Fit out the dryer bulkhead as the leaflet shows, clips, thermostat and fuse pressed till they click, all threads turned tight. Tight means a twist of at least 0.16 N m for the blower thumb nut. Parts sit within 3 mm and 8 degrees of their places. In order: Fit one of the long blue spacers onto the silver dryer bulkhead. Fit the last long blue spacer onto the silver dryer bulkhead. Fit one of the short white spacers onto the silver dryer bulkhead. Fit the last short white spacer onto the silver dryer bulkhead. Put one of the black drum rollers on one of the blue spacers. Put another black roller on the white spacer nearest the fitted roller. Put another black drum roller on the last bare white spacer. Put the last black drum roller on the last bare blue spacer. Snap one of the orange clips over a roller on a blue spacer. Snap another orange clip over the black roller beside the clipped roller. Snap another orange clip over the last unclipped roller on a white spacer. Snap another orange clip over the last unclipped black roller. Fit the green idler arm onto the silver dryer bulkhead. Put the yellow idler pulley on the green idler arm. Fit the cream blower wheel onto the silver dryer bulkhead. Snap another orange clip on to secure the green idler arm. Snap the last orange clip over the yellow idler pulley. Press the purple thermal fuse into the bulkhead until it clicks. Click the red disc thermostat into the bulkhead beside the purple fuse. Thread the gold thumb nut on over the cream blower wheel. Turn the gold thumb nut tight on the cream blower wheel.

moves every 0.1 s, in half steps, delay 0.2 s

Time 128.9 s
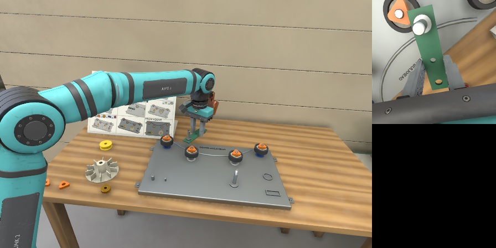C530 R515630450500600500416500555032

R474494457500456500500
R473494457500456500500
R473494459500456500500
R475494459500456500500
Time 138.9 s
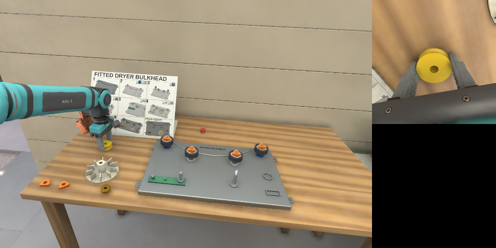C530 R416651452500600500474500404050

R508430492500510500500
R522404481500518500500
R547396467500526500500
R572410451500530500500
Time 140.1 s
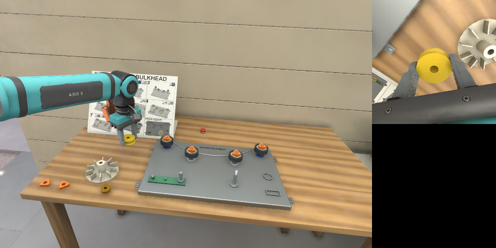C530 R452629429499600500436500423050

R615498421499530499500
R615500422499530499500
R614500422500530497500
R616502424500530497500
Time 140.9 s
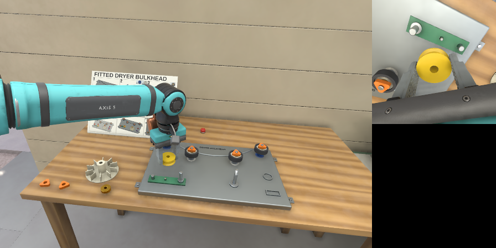C530 R492629402499600501412499452050

R530514480
R511508490
hold
hold
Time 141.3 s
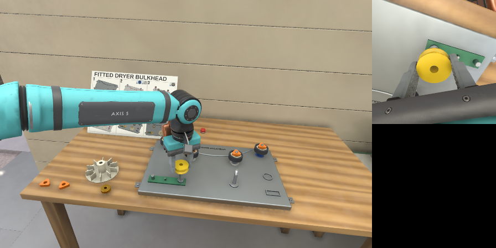C530 R500632397500600500409500458050

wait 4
R496496500
hold
hold
R497496501
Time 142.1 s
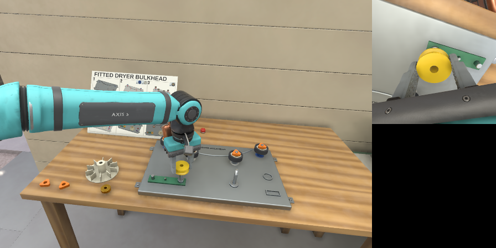C530 R500632397500600500409500458050

hold
hold
R496504498
R497510496500504500500
R497514496500516500500
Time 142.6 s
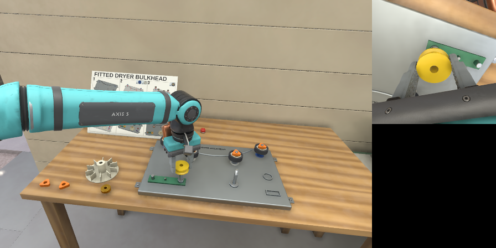C530 R500632397500600500409500458050

R498510499500532500500
R498510499500542500500
R498512499500542500500
R498530499500528500500
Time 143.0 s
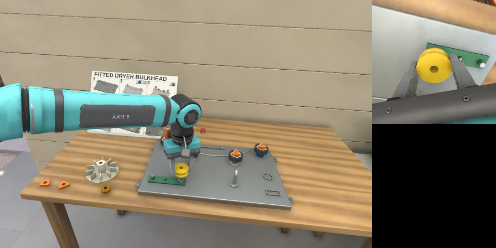C530 R500635397500600500404500472050

R496546499500514500500
R496542499
R498524500
hold
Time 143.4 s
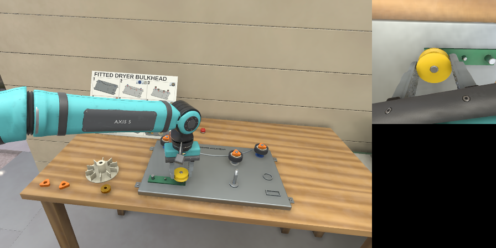C530 R500642397499600500401499485050

hold
R498500498500500500513
hold
hold
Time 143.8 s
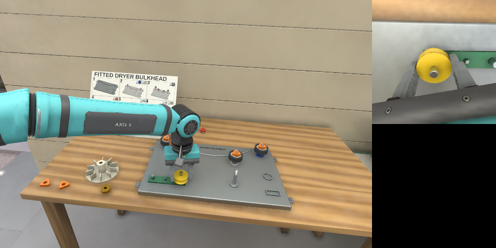C530 R500643397500600500401500485063

hold
R498492500
R498474500
R492452501
R467432505
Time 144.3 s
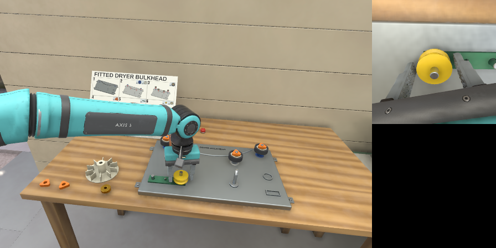C530 R500642397500600500401500485063

R437430513500500500481
R404446520
R383472524
R371490525500500500500
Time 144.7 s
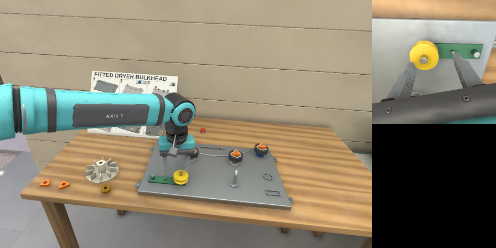C530 R491631399500600500401500485044

R366496526
R366496526
R366498526
R366498526
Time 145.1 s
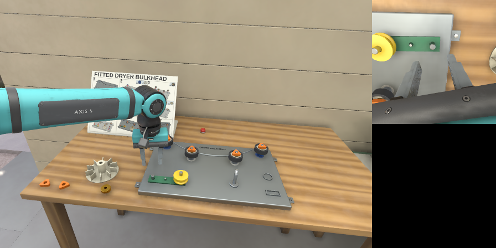C530 R468630404500600500401500485044

R368498526
R368498526
R371502524
R381508522
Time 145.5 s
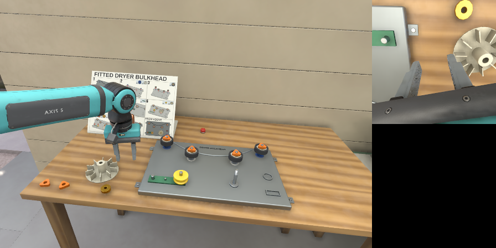C530 R445630408501600500401501485044

R400514519
R431522514
R458524510
R479518503
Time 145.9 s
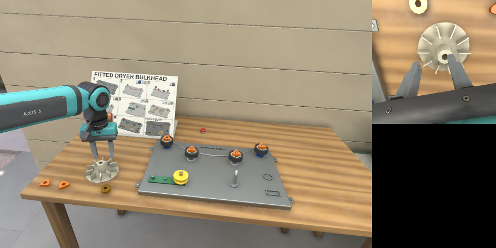C530 R427633412501600500401501485044

hold
hold
hold
hold
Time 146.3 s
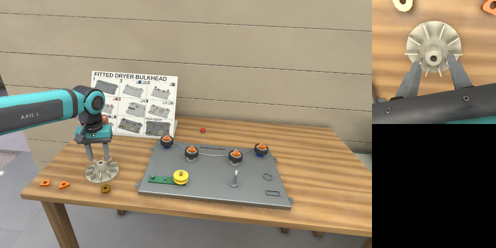C530 R424635413500600500401500485044

hold
R500498498
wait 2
R500514500
R502532502
R502544502
R500542502
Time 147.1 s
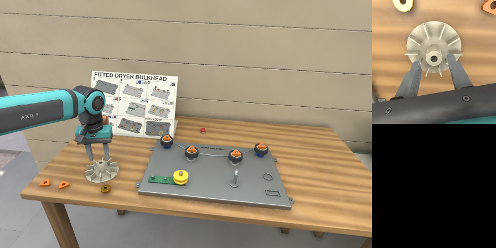C530 R425638413500600500401500485044

R498528500
hold
R500502498
hold
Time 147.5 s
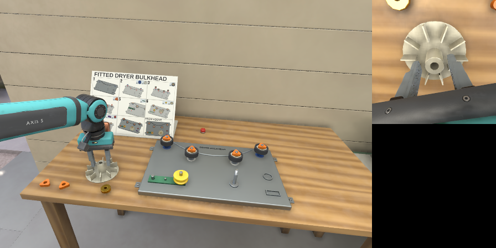C530 R425644413500600500401500485044

R500498498500500500460
R498496500500500500460
R498496500500500500462
hold
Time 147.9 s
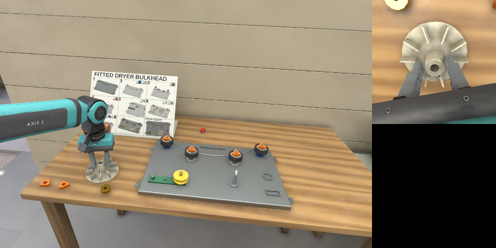C530 R425644413500600500401500485028

R500486498
R500466498
R505434497500504500500
R513404496500506500500
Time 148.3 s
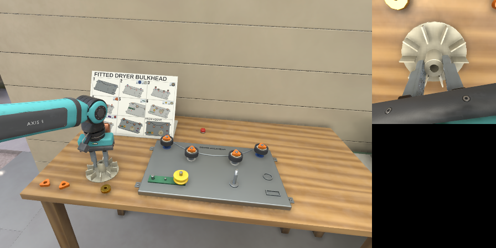C530 R425643413500600500401500485028

R531388495500508500500
R554388491500508500500
R580408488500510500500
R602432485500510498500
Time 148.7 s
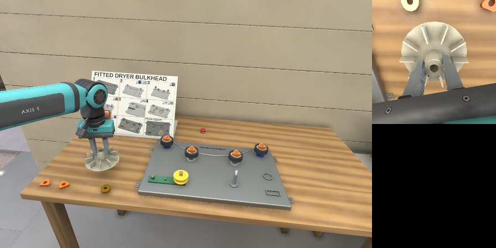C530 R429625413500600500401500489028

R616460483500510498500
R624480480498510498500
R628492478498510500500
R629498478498510498500
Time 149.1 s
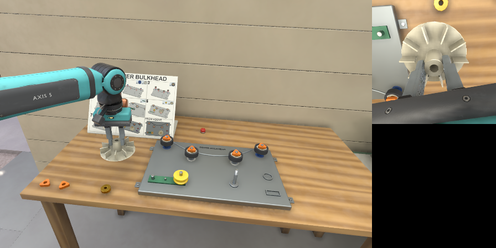C530 R449616410500600501400500495028

R631498480500510498500
R630498480500510498500
R630498480500508498500
R630498480500508498500
